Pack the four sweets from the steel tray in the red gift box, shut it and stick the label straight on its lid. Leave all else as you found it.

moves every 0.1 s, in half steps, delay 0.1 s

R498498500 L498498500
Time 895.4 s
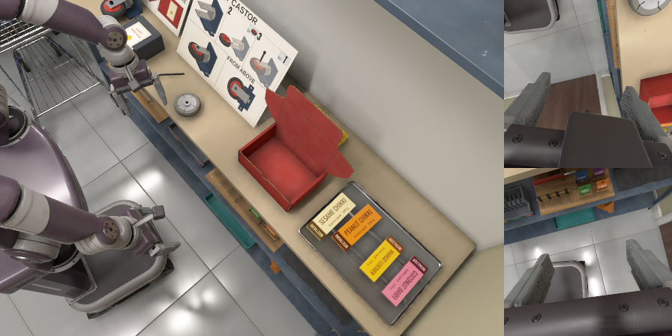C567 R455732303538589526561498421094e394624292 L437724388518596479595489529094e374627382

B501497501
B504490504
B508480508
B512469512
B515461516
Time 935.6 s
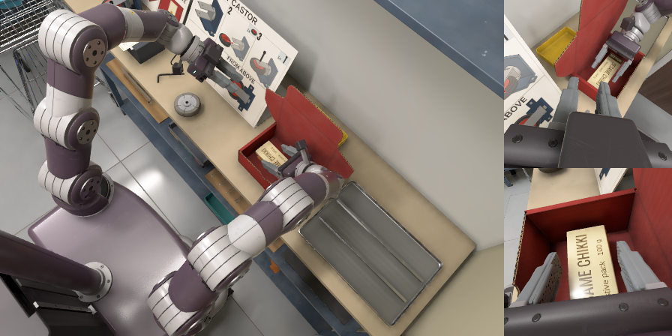C567 R528757367445557561575500567072e524673301 L500706395577558473468500405026e427632361

R500448496500502500460
R506422482496510506460
R517410466490522516460
R529422447481536528489
R540440431477548535500
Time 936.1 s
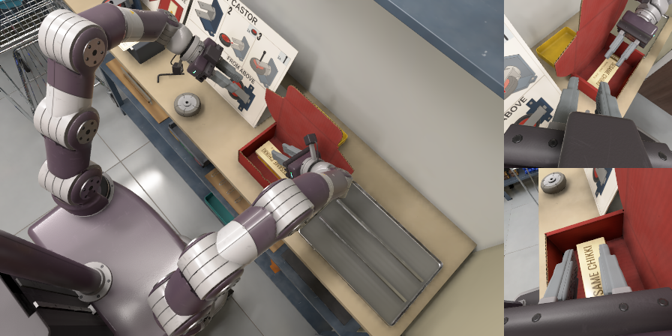C567 R531739363449557565582510556028e521661295 L499706395577557473467500405026e427632361

R546450429473552539500
R546454435471552543500
R541456447471550545500
R539456459469548547500
R537458467469544549500
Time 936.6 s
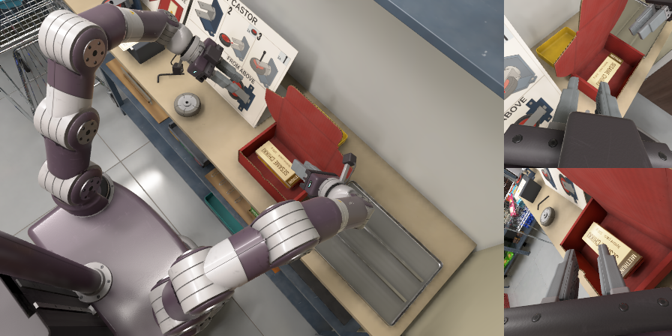C567 R543726346460557572585552506028e520649281 L500706395577558473468500405026e427632361

R537458473469542551500
R535458479471542551500
R534458483471540551500
R532460487471540553500
R530462489471540553500
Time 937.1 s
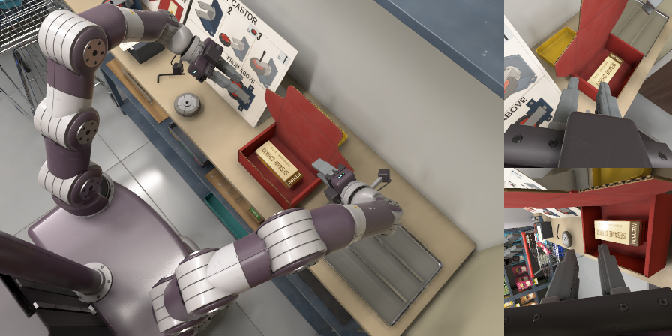C567 R554715340461559571544580459028e522645277 L500706395577558473468500405026e427632361

R530460493469538553500
R530460497469538553500
R526464503469540553500
R522466509467538553500
R518468516467536551500
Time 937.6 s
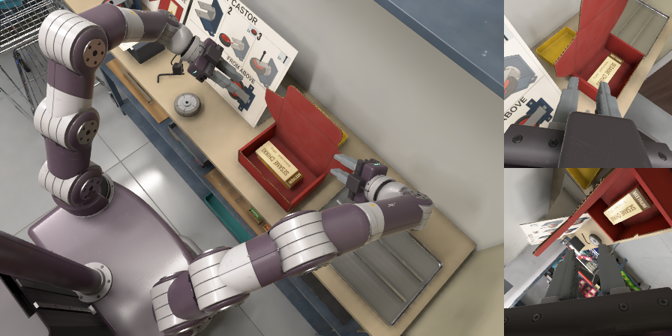C567 R562705339457559568483569430028e526646277 L500706395577558474468500405026e427632361

R515470524465536551500
R513472534463536551500
R509476540463534551500
R505480540467530547500
R503482534473524539500
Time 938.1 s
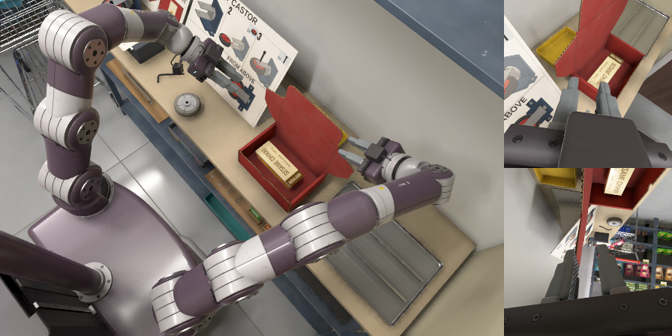C567 R566698348449559563436522427028e533654283 L500706395577558474468500405026e427632361

R501486524481516528500
R500490514490512518500
R498494506
R498496502500502502500
hold
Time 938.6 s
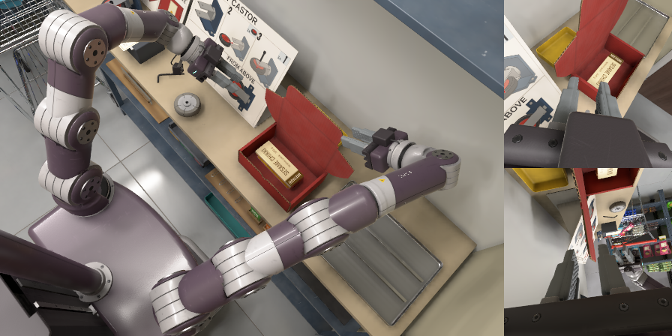C567 R567695353446558561425500434028e537662287 L500706395577558473468500405026e427632361

hold
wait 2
R496500498
R494500498
hold
hold
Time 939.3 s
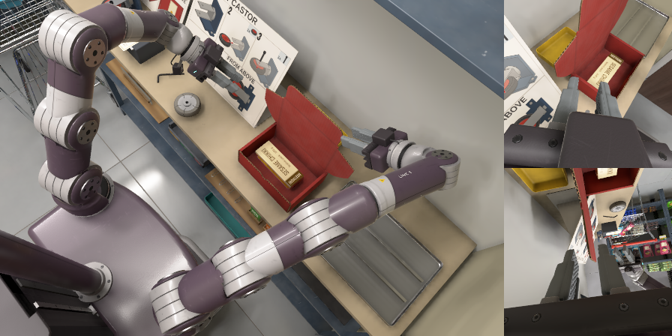C567 R567696353446558561425500434028e537662287 L500706395577558473468500405026e427632361

hold
R486510514
R471524527
R461532535
R461530539
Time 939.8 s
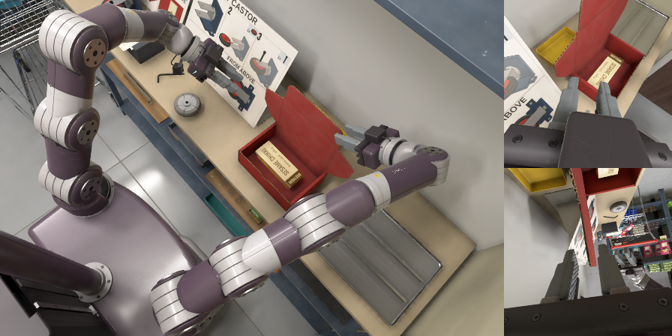C567 R563699357446557561425500434028e535661289 L500706395577558473468500405026e427632361

R467526533
R473522525
R486510512
R494502502500500500472
hold
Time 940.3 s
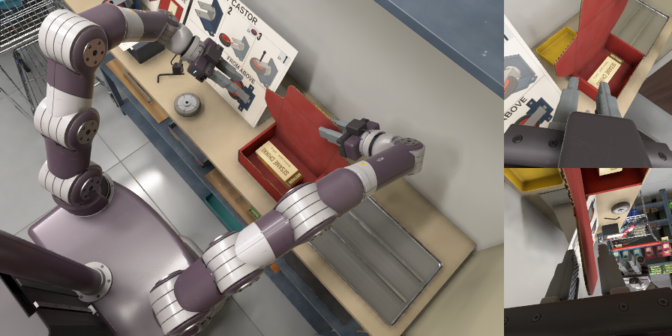C567 R557705364446558561425500434028e531659293 L500706395577558473468500405026e427632361

hold
hold
R498498498502502498500
R494500494508502490500
R488500490518500482500
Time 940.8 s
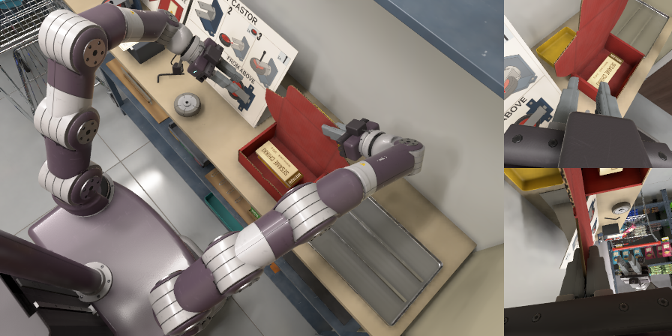C567 R556705364446557562425502434006e531658293 L500706395577558473468500405026e427632361

R484500486527500473500
R480502484533500463500
R478504481535500459500
R480506482537500459500
R482508484537500459500
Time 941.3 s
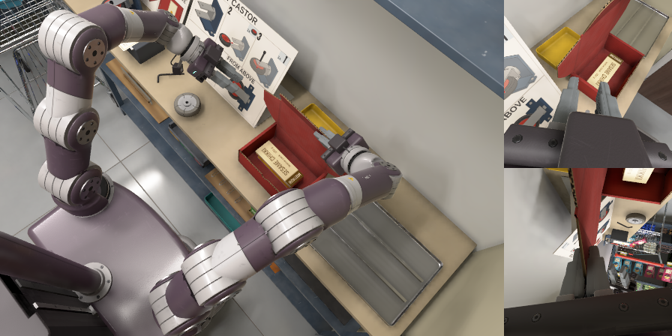C567 R552706360463552577432542440006e521645285 L500706395577558473467500405026e427632361

R482508484537500459500
R482510484537500459500
R482512486537500459500
R482512486537500457500
R482514488537498459500
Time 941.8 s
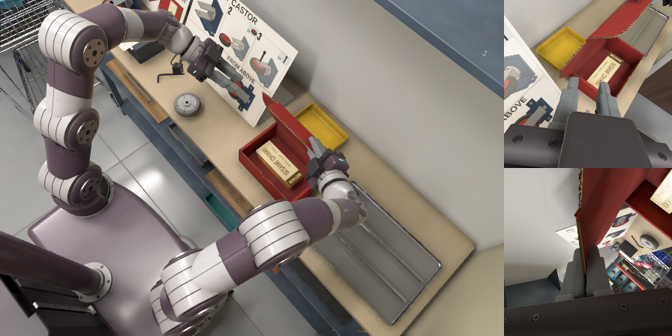C567 R547709355482533593457582462006e514642279 L500706395577558473467500405026e427632362

R484514490537498459500
R486514490537498459500
R486514490537498459500
R486516490539498459500
R488516492539498459500
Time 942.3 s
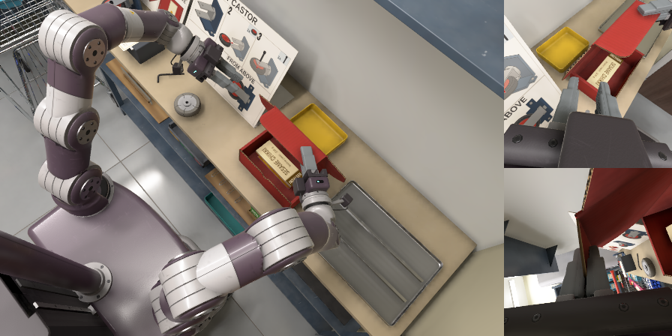C567 R543714352489506599493600494006e518650279 L500706395577558473468500405026e427632361

R490516492539498457500
R490514494537500459500
R492512494533500463500
R492510496527498471500
R494506496518498480500
